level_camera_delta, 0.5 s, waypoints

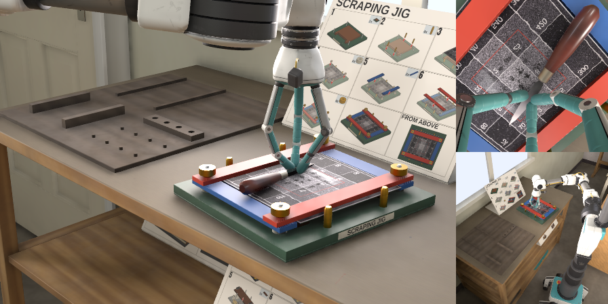R 110 456 1127, -2 100 -2, -78 0 63, 4, tips 0 -12 199, 2 4 198, -7 4 198. Base. Camera 508, 0 36 93, 100 0 0

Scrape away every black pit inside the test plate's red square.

R526504468500540500496t500506499i495495498m505498499 B500500501
